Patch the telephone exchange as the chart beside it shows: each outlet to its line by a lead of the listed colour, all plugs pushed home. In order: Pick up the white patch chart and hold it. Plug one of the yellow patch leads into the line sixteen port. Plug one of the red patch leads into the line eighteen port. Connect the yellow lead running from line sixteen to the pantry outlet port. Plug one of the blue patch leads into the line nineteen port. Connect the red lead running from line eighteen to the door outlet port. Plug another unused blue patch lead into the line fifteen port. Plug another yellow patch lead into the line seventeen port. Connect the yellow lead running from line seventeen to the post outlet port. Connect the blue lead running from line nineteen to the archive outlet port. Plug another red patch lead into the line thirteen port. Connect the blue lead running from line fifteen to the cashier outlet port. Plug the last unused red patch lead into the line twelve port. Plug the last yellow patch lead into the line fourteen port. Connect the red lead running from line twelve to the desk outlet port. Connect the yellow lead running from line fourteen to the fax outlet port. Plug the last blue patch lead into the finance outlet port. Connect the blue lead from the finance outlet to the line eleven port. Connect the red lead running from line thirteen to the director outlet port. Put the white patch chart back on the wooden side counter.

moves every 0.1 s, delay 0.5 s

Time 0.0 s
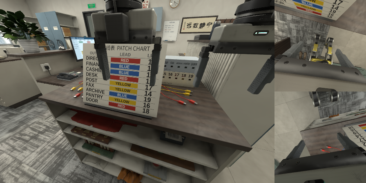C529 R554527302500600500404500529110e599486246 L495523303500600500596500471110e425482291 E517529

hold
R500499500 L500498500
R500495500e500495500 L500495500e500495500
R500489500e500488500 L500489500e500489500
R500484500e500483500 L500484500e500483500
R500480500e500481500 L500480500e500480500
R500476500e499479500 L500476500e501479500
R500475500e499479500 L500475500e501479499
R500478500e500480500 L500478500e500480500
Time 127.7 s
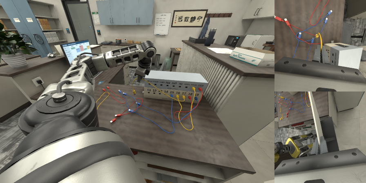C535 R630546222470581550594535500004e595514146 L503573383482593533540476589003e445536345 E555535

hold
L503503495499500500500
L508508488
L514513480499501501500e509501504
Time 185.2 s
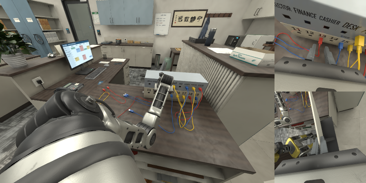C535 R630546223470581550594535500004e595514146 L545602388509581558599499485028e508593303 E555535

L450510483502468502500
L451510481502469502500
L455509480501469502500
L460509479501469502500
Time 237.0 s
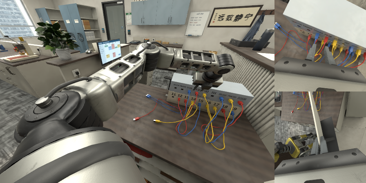C535 R630547222470581550594534500004e595514146 L588577363513586550597499476028e510524338 E555535

L455521481497468500500e483508508
L455520481497468499500e482508508
L458520481497469499500
L462520481497470499500
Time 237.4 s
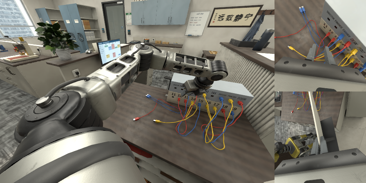C535 R630547222470581550594535500004e595514146 L569584358491588547598499521028e504525341 E555535

L467523482497473499500
L471528485498478499500
L480536491499487499500
L488540496
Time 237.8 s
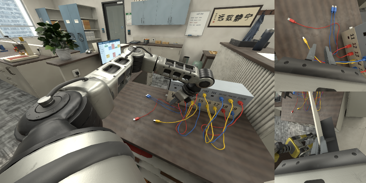C535 R630546222470582550594535500004e595514146 L550592350473590534577499564028e496528345 E555535

L494531499500499500500
L498518500e503505499
L500509500
L500504500
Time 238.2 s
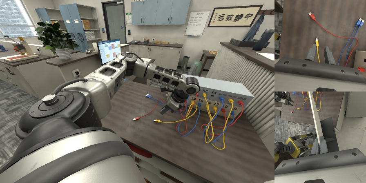C535 R630546222470581550594534500004e595514146 L536603343465591520549500587028e488533348 E555535

L500502500
hold
hold
hold
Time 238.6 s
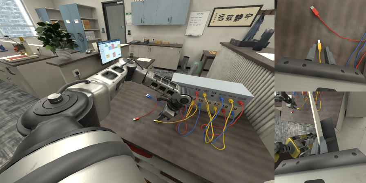C535 R630546222470581550594534500004e595514146 L534615342464591519547500588028e488539348 E555535

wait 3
L500504500
L500508500500501500500
L500514499
L501517499500502500500
L500515499
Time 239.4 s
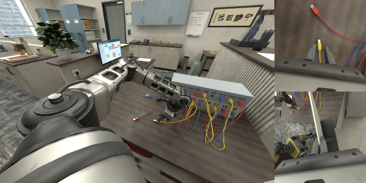C535 R630547222470581550594535500004e595514146 L534616342464592519547500588028e488540348 E555535

L500510500
L500506500
L500503500500500499472
hold
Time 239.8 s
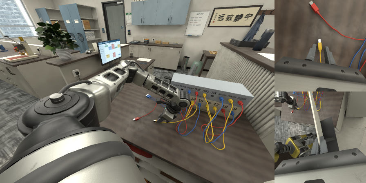C535 R630547222470581550594535500004e595514146 L534620342465592519548500588028e489542347 E555535

hold
hold
L499499499
L499493499
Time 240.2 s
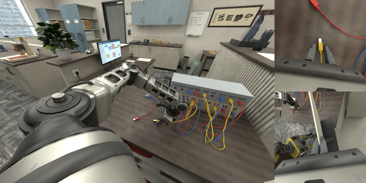C535 R630547222470581550594535500004e595514146 L534625342465591520549500587028e490544347 E555535

L500484498500501500500
L504472497502502499500
L511463498505505498500e502481501
L521468503510511494500e508481499
